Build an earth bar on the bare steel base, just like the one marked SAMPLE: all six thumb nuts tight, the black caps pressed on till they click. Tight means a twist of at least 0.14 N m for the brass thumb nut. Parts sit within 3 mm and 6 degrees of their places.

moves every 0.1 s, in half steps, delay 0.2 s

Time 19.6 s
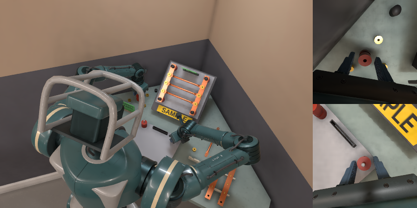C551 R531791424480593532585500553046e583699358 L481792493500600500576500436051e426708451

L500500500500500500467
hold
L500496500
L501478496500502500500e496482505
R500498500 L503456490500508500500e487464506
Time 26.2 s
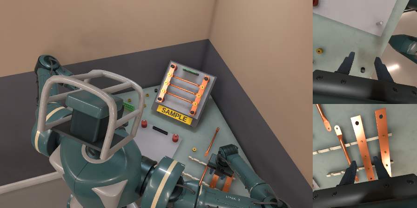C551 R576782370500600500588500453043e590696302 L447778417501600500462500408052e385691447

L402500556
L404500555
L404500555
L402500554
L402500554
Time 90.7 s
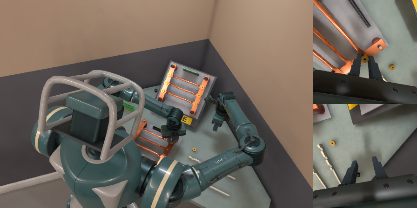C551 R581768427500600500547500588037e585694355 L525782413500600500600500508019e457709438

L500500500500620500500
L500500500502622501500
L498500499501620503500e503494499
L498500499501620503500
L498500499501620503500e507490498
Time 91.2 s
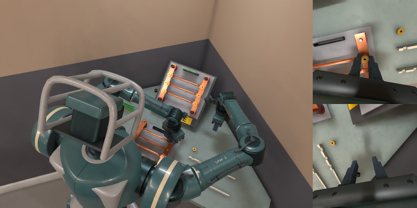C551 R581768428500600500547500588037e585694355 L525782413500600500551500414018e457708438

L498500499502620501500
L498500499502620501500
L500500500501620503500e505492497
L500500500501620503500
L499500502500620500500
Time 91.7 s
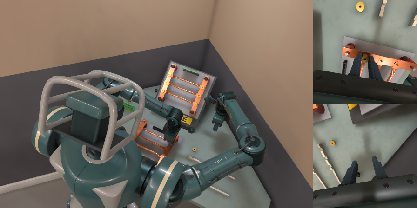C551 R581768428500600500547500588037e585694355 L525782412500600500445500417018e457706438

L499500502500620500500e502492501
L499500502502620501500
L500500500502622501500
L500500500500620500500
L500500500500620500500e503494499
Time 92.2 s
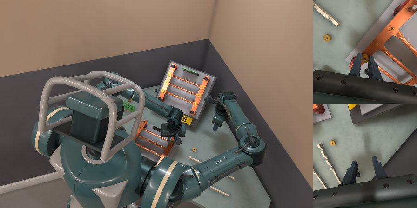C551 R581768427500600500547500588037e585694355 L525782412500600500401500513018e458704438

L500500500502620501500
L500500500502620501500
L500500500500620500500e497496501
L500500500500616500500
L500500500500580500500
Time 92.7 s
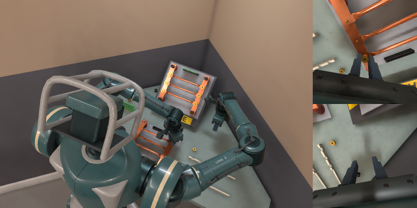C551 R581768427500600500547500588037e585694355 L525782413500600500468500595018e458704438

L500500500500534500500
hold
hold
L500500500500500500515
L500500500500500500510
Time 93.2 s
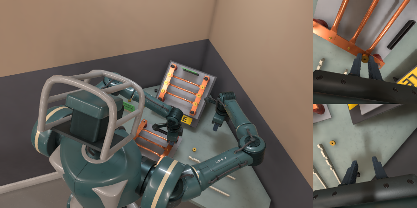C551 R581768428500600500547500588037e585694355 L525782413500600500515500599018e458704438

hold
hold
hold
hold
L500500500500496500500
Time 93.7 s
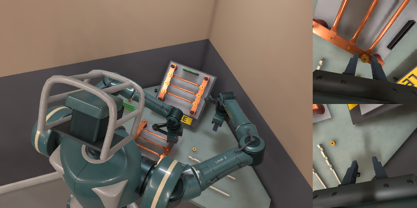C551 R581768428500600500547500588037e585694355 L525782413500600500515500599033e458704438

L500500500500460500500
L500500500500414500500e500498500
L500500500500388500500
L501500498500382500500e503498499
L500500500500380500500
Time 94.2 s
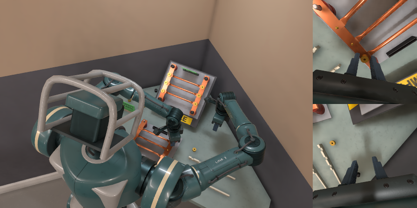C551 R580768428500600500547500588037e585694355 L525782413500600500473500596028e458704438

L502500501500380500500
L500502500498380499500e497502501
L500500500500380500500
L499498502500380500500
L500500500500382500500e500504500
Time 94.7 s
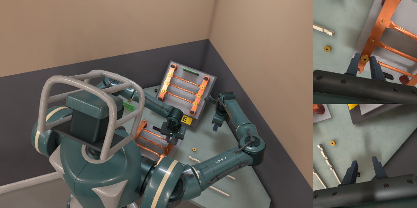C551 R581768428500600500547500588037e585694355 L525782413500600500402500519028e458704438

L500500500500382500500
L500500500500380500500
L500500500501380498500e500502500
L500500500501380498500
L501500498498380499500
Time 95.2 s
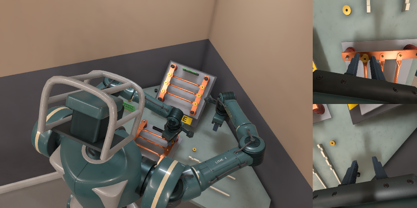C551 R581768427500600500547500588037e585694355 L525782413500600500439500421028e458706438

L498502499498380499500e500504500
L500500500500382500500
L500498500500382500500
L500500500498382499500
L499502502501380498500e497504501
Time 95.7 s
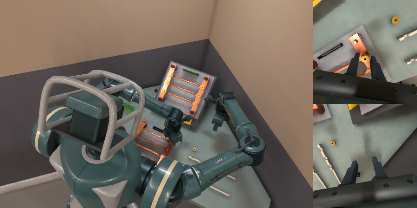C551 R581768428500600500547500588037e585694355 L525782412500600500544500410028e458706438

L500500500501380498500
L501500498498382499500
L500500500498380499500e498508499
L499500502500382500500
L500500500500380500500
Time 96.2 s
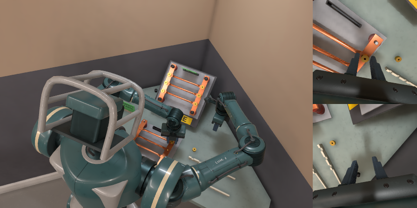C551 R581768427500600500547500588037e585694355 L525782412500600500600500499028e457709438

L500502500500382500472e498508499
L500500500500420500500
L500500500500468500500
hold
L500500500500504500500
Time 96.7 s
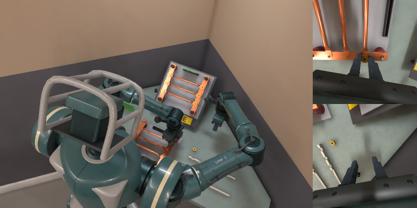C551 R581768428500600500547500588037e585694355 L525782413499600500563500578019e457711438

L500500500500540500500
L500500500500584500500
L500500500500610500500e499490502
L500500500500616500500
L500500500500616500500e502490501
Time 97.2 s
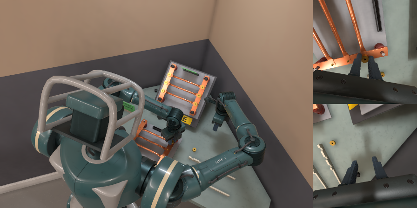C551 R581768428500600500547500588037e585694355 L525782413500600500588500547018e457711438

L500500500500616500500
L500500500502616501500e502488501
L500500500502616501500
L500500500500618500500
L500500500500616500500e502490501
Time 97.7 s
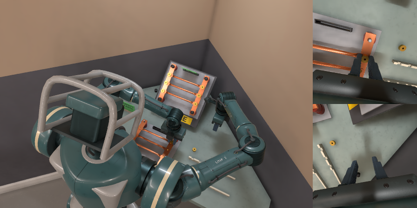C551 R581768427500600500547500588037e585694355 L525782413500600500583500445018e457708438

L500500500502616501500
L500500500502618501500
L500500500502618501500
L500500500502616501500e503494499
L500500500502616501500
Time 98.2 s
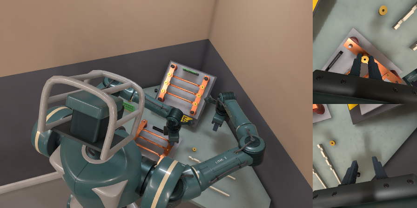C551 R581768428500600500547500588037e585694355 L525782413500600500490500400018e457707438

L500500500502616501500e504488499
L500500500502618501500
L500500500502616501500
L500500500502598501500
L500500500500578500500
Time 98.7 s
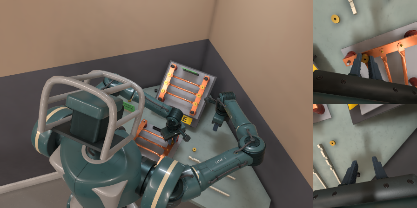C551 R581768428500600500547500588037e585694355 L525783412500600500408500462018e458705438

L500500500500566500500e500492500
L500500500500564500500
L500500500500486500500
hold
hold
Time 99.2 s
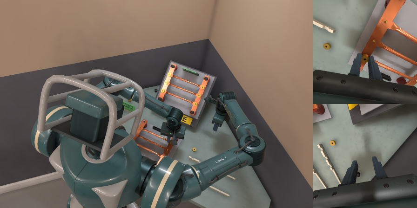C551 R581768427500600500547500588037e585693355 L525783412500600500403500524018e458704438

hold
hold
L500500500500500500515
L500500500500500500513
hold
hold
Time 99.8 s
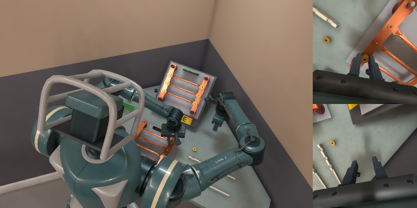C551 R581768428500600500547500588037e585693355 L525783412500600500400500507024e458705438

L499496502500498500500
L494482506500492500500
R497502497 L486468518500482500507
R485508489 L467468544500464500500
R471516480500498500500 L451476566500448500500
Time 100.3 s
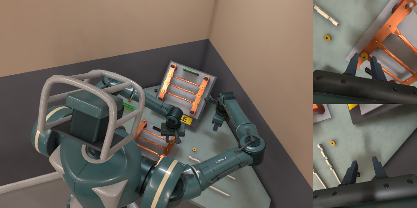C551 R580768427500600500547500588037e585693355 L524780413500600500400500503031e457704438

R454526468500494500500 L440484579498436499500
R440534457500492500500 L437490583498428499500
R434538451500492500500 L436496580500422500500e430490528
R432542450500492500500 L438500579500418500500e432488522
R438542452500492500500 L442502576500416500500e436496517
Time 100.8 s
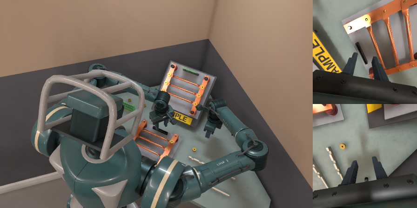C551 R569775419500600500543500590037e587695351 L510775432501600500414500449038e441701447

R443538460499494502500 L445502572500414500500e443496513
R461534472499496502500 L448504569500414500500
R478524484 L448502569500414500500
R490512492 L446502569497412501500
L445504571500414500500
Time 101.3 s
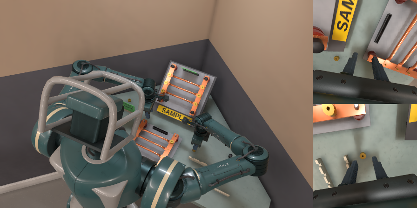C551 R555785409500600500538500592037e588699348 L495775452501600500476500403038e424699452

L444506574500414500500e460498502
L440508579500416500500e462498500
L438512581500420500500e463506498
L438518579500428500500e469510498
L442524576500436500500e476512496
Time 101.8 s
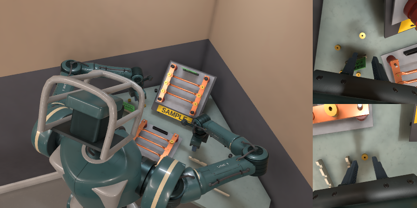C551 R555786409500600500538500592037e588699348 L480777472500600500553500415038e412699452

L451528566500446500500e488516498
L467530544502462501500e498516499
L482528522502478501500e499514497
L495516509500490500500
L499506502
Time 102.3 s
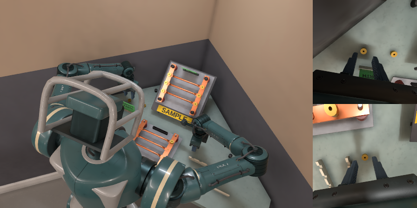C551 R555786409500600500538500592037e588700348 L467784488500600500587500451038e407703452

L500502500500500500500
hold
R500504500
R501520498
R501538498
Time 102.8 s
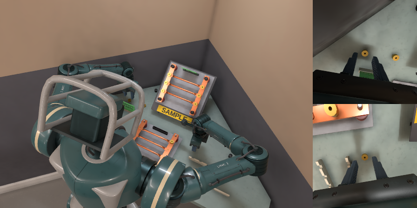C551 R555786409500600500538500592037e587699348 L467786489500600500588500453038e407705452

R501540498498498499500
R500534500500498500462
R502518501
hold
hold
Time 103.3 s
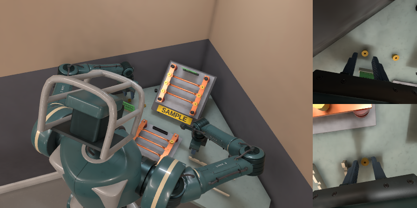C551 R555794408500600500537500593029e587703350 L467786489500600500588500453038e407704452

hold
hold
R498494499500498500500
R492476498500490500500
R481458494500476500500
R455446483500450500500
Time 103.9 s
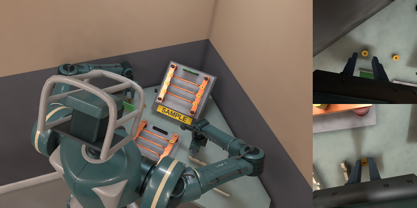C551 R555794408500600500537500593018e587703349 L467786489500600500588500453038e407704452

R431446473501428498500e499466508
R422454468499416497500
R422462468498410499500
R423468471498408499500 L500498500
R421472470500410500500
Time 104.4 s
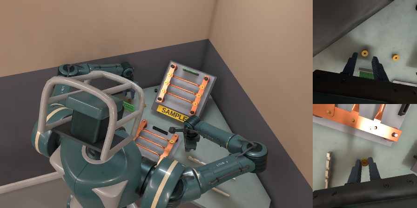C551 R542781403501600500487500599018e587696350 L467786489500600500588500453038e407705452

R416474468500416500500e480480542
R418478467500426500500e474484546
R437492475498446499500e478492541
R458504482497466501500e482502530
R480504491499486502500
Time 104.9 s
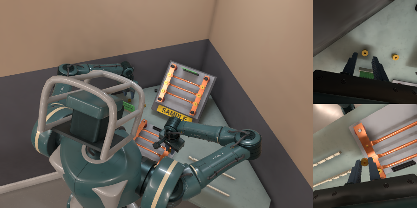C551 R520774395501600501420500560018e582692360 L467785489500600500588500453038e407705452

R494502498
hold
hold
R502514501
R502528501
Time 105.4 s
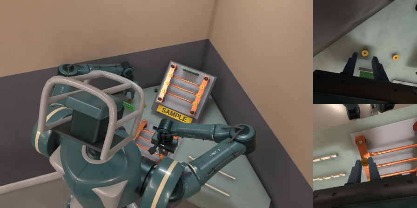C551 R515774393500600500412500547018e579692364 L467785489500600500588500453038e407705452

R502530501
R502524501
R502518501
R500516500500508500500
R500510500500548500500
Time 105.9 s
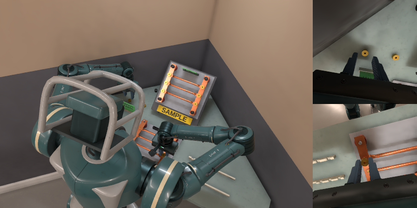C551 R515780393500600500412500547018e579695365 L467785489500600500588500453038e407705452

R500502500500592500500
R500500500500614500500e505522491
R500500500499618502500
R500500500499620502500
R500500500500620500500e502518492
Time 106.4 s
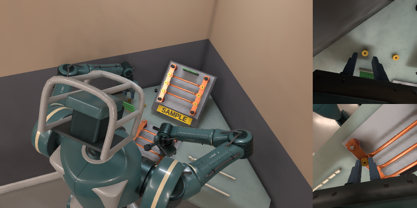C551 R515782393501600500451500587018e579700364 L467785489500600500588500453038e407705452

R499500502500618500500
R499500502500618500500
R501500503499618502500
R501500503499618502500
R501500503500620500500e501522490
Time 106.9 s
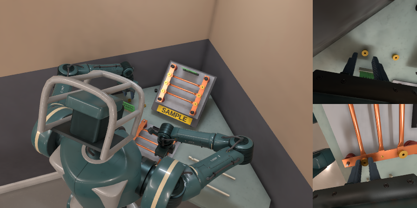C551 R515782393500600500556500583018e580706361 L467785489500600500588500453038e407705452

R501500503500620500500
R501500503500620500500
R502500501500620500500
R502500501500620500500e499522491
R502500501500618500500
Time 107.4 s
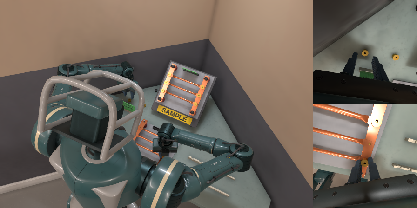C551 R515782393499600500599501488018e581714358 L467785489500600500588500453038e407705452

R502500501500618500500
R502500501500620500500
R504500501500618500500e495524490
R504502501499610502500
R504502501500570500500
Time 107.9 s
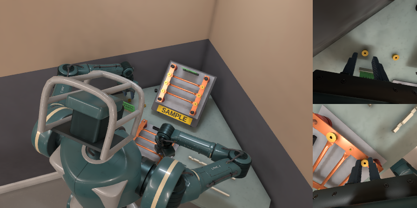C551 R515782393500600501534501406018e580721355 L467785489500600500588500453038e407705452

R504500501500528500500
hold
hold
R500500500500500500500
hold
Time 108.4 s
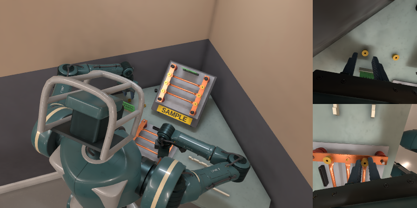C551 R515782393499600501480501402018e580724353 L467785489500600500588500453038e407705452

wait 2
R500500500500500500515
R500500500500500500510
hold
R500500500
R500500500500496500500
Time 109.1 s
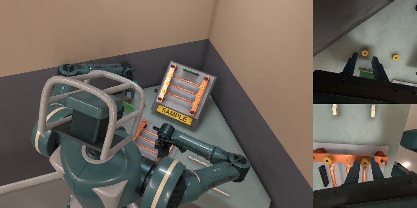C551 R515782393500600501480501402028e580724353 L467785489500600500588500453038e407705452

R502500501501458498500
R502500501501412498500
R500500500500386500500
R500500500500382500500e504468514
R500498500501382498500
R500498500501382498500
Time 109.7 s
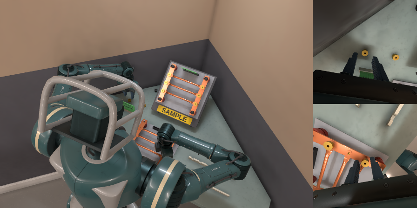C551 R515782393500600501533501406028e580721354 L467785489500600500588500453038e407705452

R498498499500380500500
R498500499500380500500e503472511
R500500500500380500500
R500498500500382500500
R500498500500382500500
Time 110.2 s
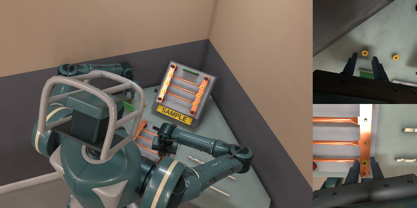C551 R515782393500600500599500488028e581714358 L467785489500600500588500453038e407705452

R500498500501380498500e500470513
R500500500501382498500
R498500499500380500500
R498500499500380500500
R500498500500382500500e499472510
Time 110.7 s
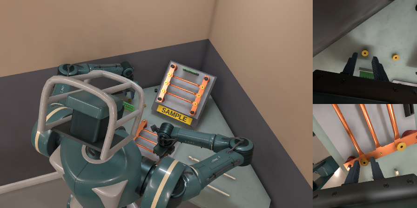C551 R515781393501600500555500583028e580707361 L467785489500600500588500453038e407705452

R500500500500380500500
R500500500500380500500
R500500500500380500500e494474511
R500500500500382500500
R500500500500382500500
